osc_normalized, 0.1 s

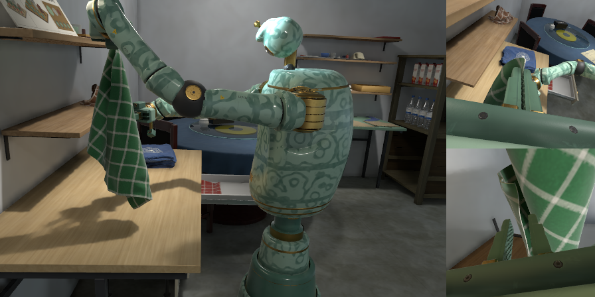R 615 -34 1172, 53 84 -8, -85 53 0, 23. L 599 57 1422, 16 -94 -31, -99 -17 0, 2. Base. Camera 309 1143 1397, -5 -96 -26, -100 3 5

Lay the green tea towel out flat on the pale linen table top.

[0.015, 0.028, -0.002, 0.000, 0.000, 0.000, 0.58, 0.000, 0.000, 0.000, 0.000, 0.000, 0.000, 1.00, 0.000, 0.000, 0.000]
